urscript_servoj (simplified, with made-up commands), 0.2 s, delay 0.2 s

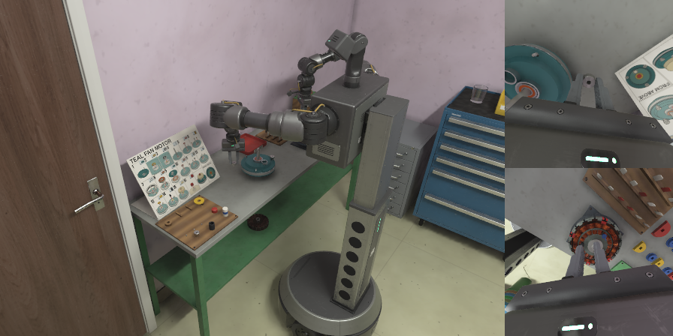R joints 108 53 -121 117 -71 3 -75, 448 -367 184, 0 0 -100, 73 -68 -1, 19. L joints 87 15 -108 83 -72 0 106, 550 133 94, -1 0 -100, 79 61 0, 23. Torso joints 805. Base. Camera -487 1381 1121, 50 -67 -55, -80 -59 0
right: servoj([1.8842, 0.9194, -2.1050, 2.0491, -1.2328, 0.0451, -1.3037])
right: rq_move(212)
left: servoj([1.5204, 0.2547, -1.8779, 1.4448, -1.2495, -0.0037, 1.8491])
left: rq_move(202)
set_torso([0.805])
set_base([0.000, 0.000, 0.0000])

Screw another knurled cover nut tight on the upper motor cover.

right: servoj([1.8879, 0.9192, -2.1036, 2.0505, -1.2349, 0.0478, -1.3020])
left: servoj([1.5308, 0.0120, -1.9070, 1.2137, -1.2421, 0.0779, 2.3627])
left: rq_move(221)
set_base([0.000, 0.000, 0.0001])
